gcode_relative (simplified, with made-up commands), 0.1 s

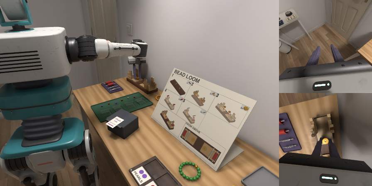R 493 -556 52, 1 0 -100, -2 -100 0, 26. L 516 262 314, 69 -14 -71, -20 -98 0, 46. Camera -737 -292 586, 86 -19 -47, -23 -97 -2

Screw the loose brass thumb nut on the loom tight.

T1 G91 G1 X-0.1 Y0.0 Z0.0 A0.0 B-0.1 C-0.3 S13.8
